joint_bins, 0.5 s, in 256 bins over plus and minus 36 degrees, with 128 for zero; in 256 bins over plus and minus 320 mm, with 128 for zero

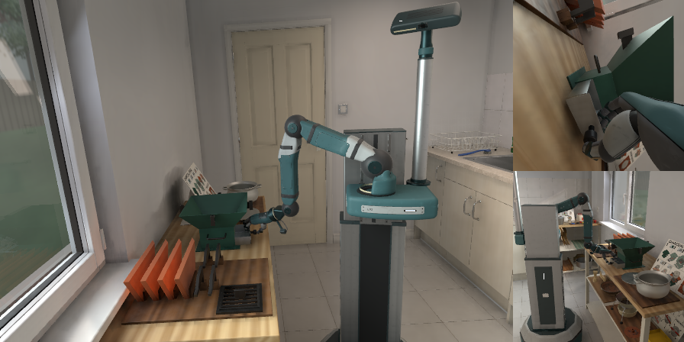R joints 101 59 121 -64 -35, -54 -532 41, -43 -42 -79, 28 -90 33, 39, tips 15 22 125, 20 75 125, 4 76 125. Torso joints 704. Base. Camera 1308 -124 668, -94 -26 -23, -25 97 -6

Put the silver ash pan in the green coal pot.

129 129 128 123 132 123 128 127 128 128 128 128 128 127 128 128 128 128 128
